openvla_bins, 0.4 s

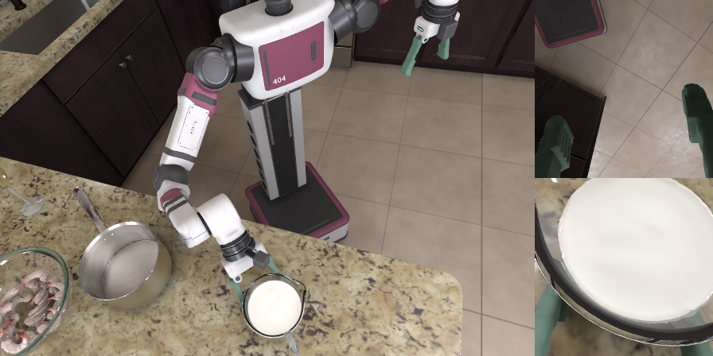R 1 252 701, 45 87 20, -84 49 -22, 84. L 398 -295 847, 13 57 81, 89 -42 16, 100. Camera 739, -13 -57 -81

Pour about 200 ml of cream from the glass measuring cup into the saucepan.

133 126 129 128 124 123 219 128 128 128 128 128 128 255
